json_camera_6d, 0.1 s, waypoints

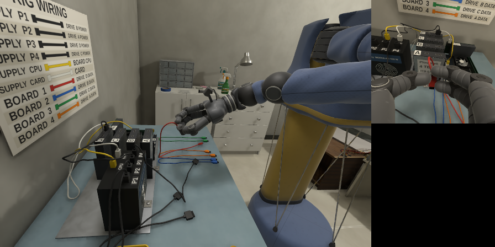R -28 10 583, -91 40 13, -8 -48 88, 2, tips 0 -15 159, 15 5 161, -15 14 161. Base. Camera 1231, 7 -91 -41
{"arm": {"position": [-0.028, 0.010, 0.583], "rotation": [-0.416, -0.781, -0.466, -0.085, -0.476, 0.875], "gripper": 0.002, "thumb": [0.000, -0.015, 0.159], "index": [0.015, 0.005, 0.161], "middle": [-0.015, 0.014, 0.161]}, "base": [0.000, 0.000, 0.000]}

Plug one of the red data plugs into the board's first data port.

{"arm": {"position": [-0.045, 0.012, 0.561], "rotation": [-0.217, -0.841, -0.495, -0.065, -0.494, 0.867], "gripper": 0.000, "thumb": [0.000, -0.005, 0.153], "index": [0.015, -0.002, 0.156], "middle": [-0.015, 0.005, 0.155]}, "base": [0.000, 0.000, 0.000]}
